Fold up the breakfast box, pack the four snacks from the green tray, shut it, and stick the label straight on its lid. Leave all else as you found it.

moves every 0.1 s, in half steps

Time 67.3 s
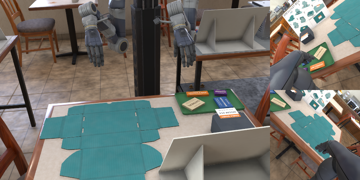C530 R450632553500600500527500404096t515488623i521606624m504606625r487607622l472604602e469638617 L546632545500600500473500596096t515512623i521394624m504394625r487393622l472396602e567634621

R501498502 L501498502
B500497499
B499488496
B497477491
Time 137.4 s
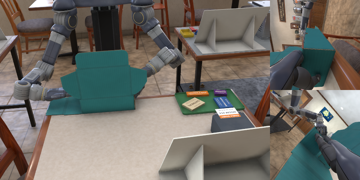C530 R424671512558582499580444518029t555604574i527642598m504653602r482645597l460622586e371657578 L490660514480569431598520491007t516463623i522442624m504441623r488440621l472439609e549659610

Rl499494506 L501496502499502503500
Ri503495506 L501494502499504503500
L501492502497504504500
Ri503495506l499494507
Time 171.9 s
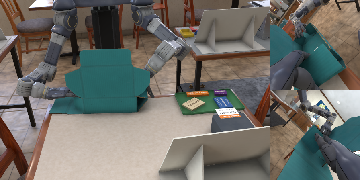C530 R425671513556583491583445509030t556604574i527643598m504653602r483645597l460624584e372661584 L496659510498599488600502499096t515514622i521393624m504397625r487400622l472400605e551632579

L502492499503498496500
Ri500500501l501493507 L500488500
Rl501492508 L500484500t500499500i500503501m500499500r500495500
L498476501i500502501
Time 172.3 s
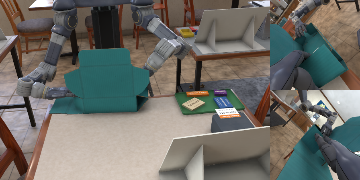C530 R425671513556582491583445509031t556604574i526645595m504653602r483645597l460622586e372661584 L496657510500599490600500500096t515510624i521394624m504397625r487399622l472396603e551631578

Rl500495504 L498468501
Ri501496504 L500454500t500501500e506472490
Ri501495505 L499442503
Ri502496503l501496505 L497434511
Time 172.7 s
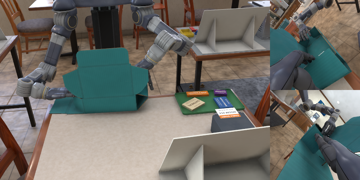C530 R425672513556583492583445509030t556604574i526643598m504653602r483645597l460621586e372662584 L496647510500599490600500500096t515511623i521396625m504396625r487395622l472396603e552625576

Ri502499501l501496505 L494436514
L497462511
Ri501499501l501496505
Ri501499501l501496504 L500500500
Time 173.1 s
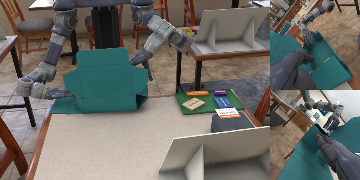C530 R425672513556583491583445509030t556604574i527643597m504653602r483645597l460622586e372662584 L495638512500599489600500500096t515511623i521396625m504396625r487395622l472396603e552622574

Rl501497504
Ri501499502
L497500504500496500500t500495501i500504500m500506500r500505500l500503502
Ri500499502 L490500510502484499500t500490501i500509500r500510500l500508504
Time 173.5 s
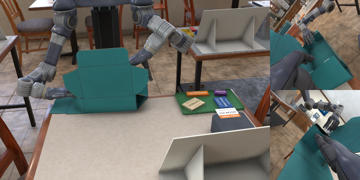C530 R425672513556583491583445509030t556604574i527644596m504653602r483645597l460624585e372662584 L495638512500599490600500501096t515510624i521398625m504397625r487396622l472397603e552622575

Rl500496504 L481500515504470498500t500494501i500508500m500506500r500505500
L477498517505464497500t500496500i500502499m500505500r500505500l500503501e511504512
Rl500496504 L476498520506462499500m500501500l500501501e511502512
Ri501497503l500496504 L476498520506462499500t500492501i500502501m500503501e510502510
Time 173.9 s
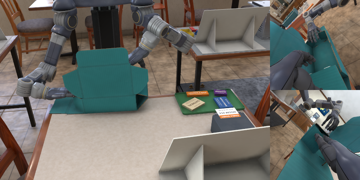C530 R425672513556583492583445509031t556604574i526645595m504653602r483645597l460623585e372661584 L492638515504600493598498522083t515503625i521405626m504404625r487403622l472404606e554623577

L478500519506464499500t500498500i500502500m500502500
Rl500496505 L478500519505464497500t500493501i500504500m500503500
Rl500496504 L476498520505464497500t500486501i500507501m500505500
Rl500496505 L476498520504464500500t500498500i500499500m500501500
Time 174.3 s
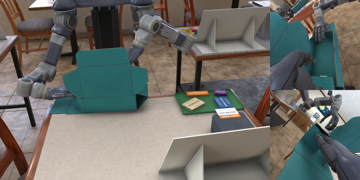C530 R425672513556583492583445509030t556604574i526643597m504653602r483645597l460623585e372662584 L486638520506600499586495551072t515495626i521408626m504407625r487405622l472404607e555623578

L476500520504464500500t500506499m500499500
L478500519506462499500
L477504517506462499500e494484489
Ri502499502 L477516517506464499500
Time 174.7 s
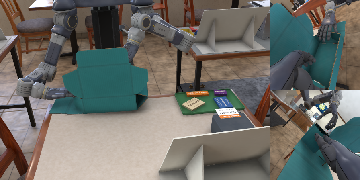C530 R425672513556583491583445509030t556604574i527643597m504653602r483645597l460623585e372662584 L481639524506600505568492573079t515500625i521406626m504406625r487405622l472404607e554621576

Rl501495505 L479534516504470498500
L485560510502482499500
Ri502498502 L491578505
Ri501497503 L497582499
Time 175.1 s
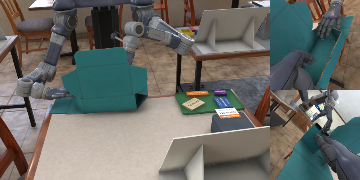C530 R425671513556582492583445508031t556604574i527645595m504653602r483645597l460622586e372661584 L478648527506599508556490582079t515500625i521406626m504406625r487405622l472404607e553627578

Rl501496504 L499576498500500500500e500536521
Ri501497502 L500560496
R505512504i501497502l501496505 L501546493
R508512507502494504500i501498502l500496505 L500536496
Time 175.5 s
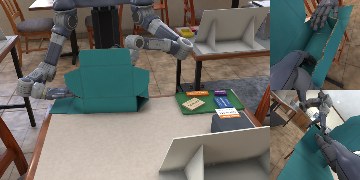C530 R425672513555583492583445509029t556604574i527642597m504653602r483645597l461621587e372662584 L478664526506599508556490582080t515501624i521406626m504406625r487405622l472404607e553634582

R514510509504488503500i501497503 L499528498
R516506509502486504500i502497504l500499501
R519508510500484504500i504497504l500504496 Lt500499500m500497501
R521508509497484504500i505498503l499505495 Li501497500
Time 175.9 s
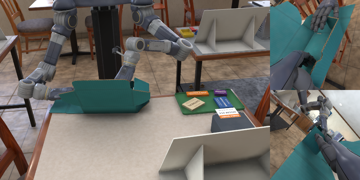C530 R428672514556583498582445514030t556604574i523644595m504653602r483645597l461618590e373660581 L477665525504600505556493582079t515502624i521408626m504408625r487405622l472404607e553636583

R520510507497484504500l499504495 Li501497499m500496501
R519510506496482505500i506497504 Lt499498500i501496499
R519510506496484505500i507497504l500501499
R514512506496488505500l500501499 L501522502i501495499m499495501
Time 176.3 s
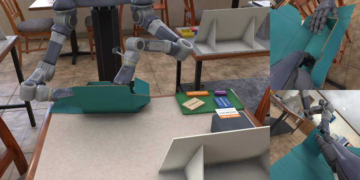C530 R431672514557582504580444521031t556604574i523645594m504653602r483645597l460623585e374657576 L477665525504600505556494582079t515502624i521408625m504408625r487405622l472404607e553636583

Ri508496505 Lt499498500m499494501
Ri509496505l500498502 Lt499497500
Rl499500499 Lm500494501
Ri509495506l499502497 Lt499497501m500493502
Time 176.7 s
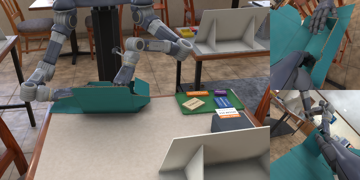C530 R431671514557582505579444523031t556604574i525646593m504653602r483645597l461621588e374656575 L477665525505600504556494582079t515501624i521405625m504408624r487405622l472404607e553636583

Ri509494507 Li500498501m500492502
R506512506l499503496
R502498508i508493508l499502496 Li500499501m500492502
R496480509i507492509l499502495 Lm500491502
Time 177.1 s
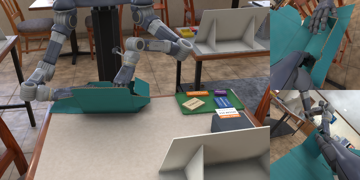C530 R431671515556582506580444523030t556603574i531643597m504653602r483645597l460622587e374656575 L477665525504600504556494582079t515500624i522404626m504408625r487405622l472404607e553636583

R480456506t501500500l500500499 Li499500500
R466438505t499501500i500496504l500501498e474482498
R458432507i494503497l500501500 Lt500499500i499500499m500490501
R461440507i493504496
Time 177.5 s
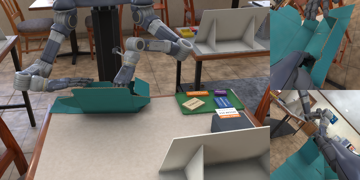C530 R425659516555584504580446525027t556604574i533638603m504653602r483645597l460623584e369653575 L477665525504600504557494582079t515500625i521404626m504408625r487405622l472404607e553636584

R479466502t501500500i494505494 Li499501499m500489501
R493490499i497503496l500500499 Lt500500501i500501500
Rt499500500 Lm500488501
hold
